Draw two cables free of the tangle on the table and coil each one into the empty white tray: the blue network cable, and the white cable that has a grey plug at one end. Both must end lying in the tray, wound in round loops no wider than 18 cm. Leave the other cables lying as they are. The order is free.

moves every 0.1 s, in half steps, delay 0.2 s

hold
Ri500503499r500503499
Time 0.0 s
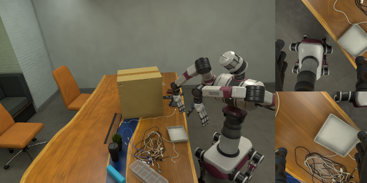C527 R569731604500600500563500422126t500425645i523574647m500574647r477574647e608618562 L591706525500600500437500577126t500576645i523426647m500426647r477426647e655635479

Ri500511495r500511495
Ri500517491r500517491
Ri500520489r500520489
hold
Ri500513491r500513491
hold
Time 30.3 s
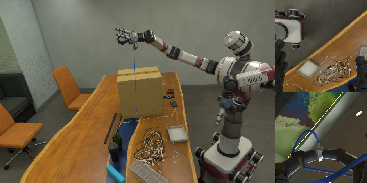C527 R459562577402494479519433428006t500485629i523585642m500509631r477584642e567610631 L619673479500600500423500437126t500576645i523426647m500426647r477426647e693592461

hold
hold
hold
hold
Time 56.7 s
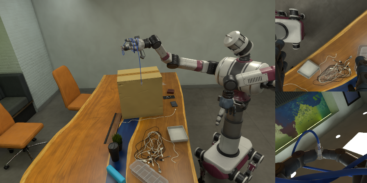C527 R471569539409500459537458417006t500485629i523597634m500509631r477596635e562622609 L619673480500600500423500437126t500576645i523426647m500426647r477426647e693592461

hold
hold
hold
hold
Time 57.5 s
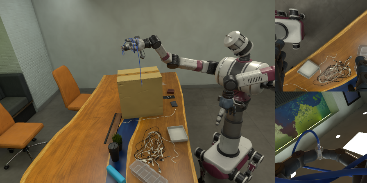C527 R471569539409500459537458417006t500485629i523597634m500509631r477596635e562622609 L619673480500600500423500437126t500576645i523426647m500426647r477426647e693592461

hold
hold
hold
hold
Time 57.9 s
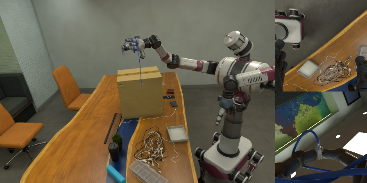C527 R471569539409500459537458417006t500485629i523597634m500509631r477596635e562622609 L619673480500600500423500437126t500576645i523426647m500426647r477426647e693592461

hold
hold
hold
R510526506500500492500
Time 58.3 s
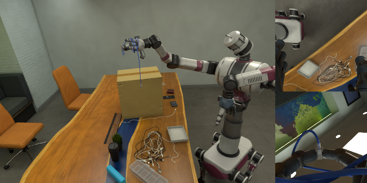C527 R471569539409500459537458417006t500485629i523597634m500509631r477596635e562622609 L619673480500600500423500437126t500576645i523426647m500426647r477426647e693592461

R519554513503500482500
R529584523505500472500
R537606530506498466500
R543616532506498462500
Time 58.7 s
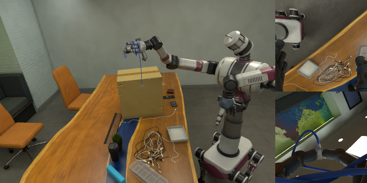C527 R474577541409508459534456417006t500485629i523597634m500509631r477596635e561624612 L619673480500600500423500437126t500576645i523426647m500426647r477426647e693592461

R545618532508498460500
R547616532508498458500
R547616532508498458500
R550614534506496462500e504542550
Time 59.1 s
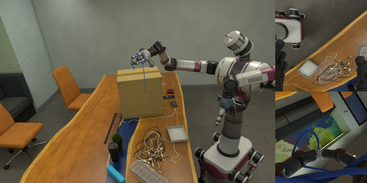C527 R483602548415533459522452415006t500485629i523597634m500509631r477596635e560633625 L619673480500600500423500437126t500576645i523426647m500426647r477426647e693592461

R552612536502494464500e511536569
R556612539497492468500e518526583
R560612541495488470500
R562610541493486472500e534520596
